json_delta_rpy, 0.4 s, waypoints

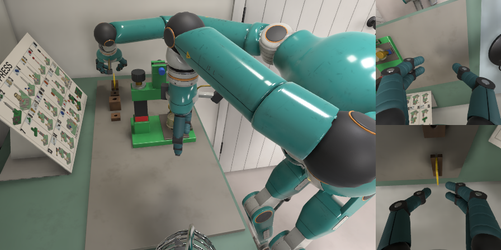R 553 -603 104, -10 -60 -80, 99 -16 0, 28, tips 0 -23 146, 12 22 147, -12 22 147. L 495 -2 206, 0 -1 -100, 46 89 -1, 55, tips 0 37 146, 12 -36 147, -12 -36 147. Base. Camera 674 430 599, -33 -72 -61, -92 38 5

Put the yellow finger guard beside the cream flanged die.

{"right": {"position": {"x": -0.2, "y": -0.1, "z": 0.0}, "thumb": {"thumb_x": 0.0, "thumb_y": -0.3, "thumb_z": 0.1}, "index": {"index_x": 0.0, "index_y": -0.1, "index_z": 0.2}, "middle": {"middle_x": 0.0, "middle_y": 0.5, "middle_z": 0.5}}, "left": {"position": {"x": 2.2, "y": 2.3, "z": -1.0}, "rotation": {"roll": 0.0, "pitch": 0.0, "yaw": -0.5}, "thumb": {"thumb_x": 0.0, "thumb_y": 0.5, "thumb_z": 0.0}, "index": {"index_x": 0.0, "index_y": 0.2, "index_z": 0.0}, "middle": {"middle_x": 0.0, "middle_y": 0.1, "middle_z": 0.0}}}
